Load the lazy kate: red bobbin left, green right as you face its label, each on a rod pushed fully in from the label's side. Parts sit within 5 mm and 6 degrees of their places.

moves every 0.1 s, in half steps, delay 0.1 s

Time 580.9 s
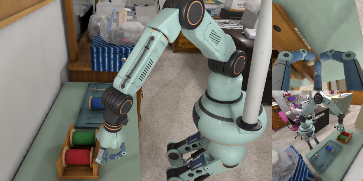C531 R482649382486599500551507415013t500485633i512507633m488507633e540531425

R535436504t500501500
R520418514500502500500t500496500i504502500m496503500
R505434549501506498500
R492462585500510496500i504502500
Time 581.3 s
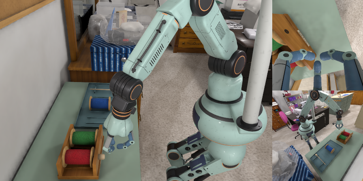C531 R488635385485599499551507414016t500483633i514508633m486508632e547521430

R485486603500512496500
R483498609500512496500
R484502605500512496500
R482502606501512496500
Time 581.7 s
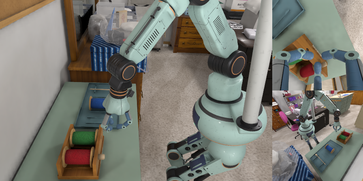C531 R485633407489599499543504410022t500481633i517509633m484510633e549515441

R482502606501512496500
R483504607501514496500
R482502606501514498500
R482502606501512498500
